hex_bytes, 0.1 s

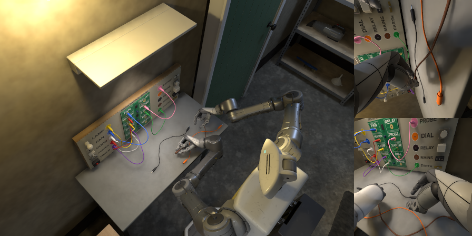R 214 1394 885, -40 77 -50, -79 0 62, 12, tips 15 30 134, 17 70 136, 7 47 80, -11 43 71. L 96 1445 726, -73 51 -45, 52 0 -86, 0, tips 17 -39 135, 17 -62 136, 7 -49 67, -11 -46 61. Base. Camera 1492, 5 83 55, 100 -6 0

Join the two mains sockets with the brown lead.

800800800800800800E2780080080080080080080080080080080080077D7EA78785680C815FFF80D7E77F480C8277EE800800800800800800800800800
